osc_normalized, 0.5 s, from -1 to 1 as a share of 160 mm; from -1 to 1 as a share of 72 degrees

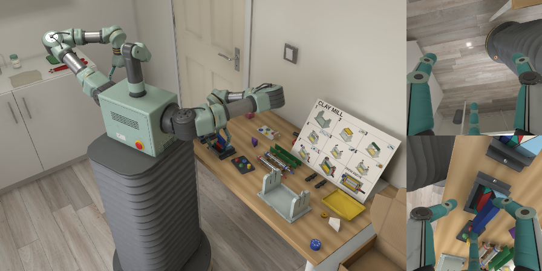R 339 -162 87, 0 0 -100, 89 -46 0, 76, tips 0 -44 147, 42 23 147, -41 23 147. L 278 358 304, 0 0 -100, 0 -100 0, 142, tips 0 82 147, 71 -41 147, -71 -41 147. Base. Camera -839 -939 1187, 64 47 -60, 57 -82 -4

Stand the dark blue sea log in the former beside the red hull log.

[-0.048, 0.049, -0.019, -0.005, -0.001, 0.050, 0.14, 0.000, 0.000, 0.000, -0.019, -0.004, -0.001, 0.021, -0.008, -0.002, 0.001, 0.002, -0.001, 0.000, 0.000, 0.000, -1.00, 0.000, 0.000, 0.000, 0.000, 0.000, 0.000, 0.000, 0.000, 0.000, 0.000, 0.000, 0.000]
